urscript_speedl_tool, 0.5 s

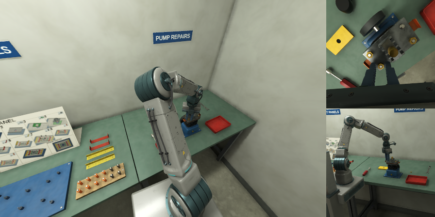R 183 552 535, 1 100 -1, 98 -1 -19, 21. Base. Head -20 41. Camera 726, 0 66 76, 100 0 0

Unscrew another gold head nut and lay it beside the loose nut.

speedl(in_tool([0.000, 0.000, -0.001, 0.00, 0.00, -0.22]), a=5)
rq_move(255)
set_base([0.000, 0.000, 0.000])
set_head([0.00, 0.00])
